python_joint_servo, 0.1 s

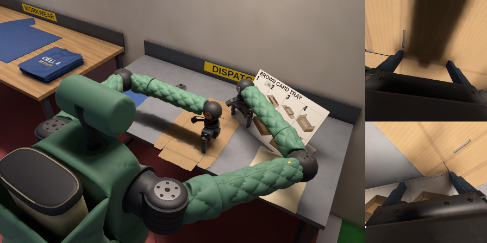R joints 80 36 -81 89 80 -92 76, 868 -157 36, 4 -2 -100, 39 92 0, 110. L joints 82 21 -89 110 82 -90 3, 631 -100 15, 0 -1 -100, 100 6 0, 110. Torso joints 548. Base. Camera -316 -544 1054, 64 41 -65, 55 -83 2
right.servo_j([1.402, 0.624, -1.416, 1.561, 1.390, -1.610, 1.323])
right.gripper.move(0.110)
left.servo_j([1.432, 0.363, -1.560, 1.924, 1.431, -1.574, 0.050])
left.gripper.move(0.110)
torso.move(0.548)
base.move(0.000, 0.000, 0.000)

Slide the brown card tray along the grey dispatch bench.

right.servo_j([1.400, 0.621, -1.422, 1.542, 1.370, -1.599, 1.316])
left.servo_j([1.417, 0.364, -1.577, 1.921, 1.412, -1.563, 0.051])
torso.move(0.546)
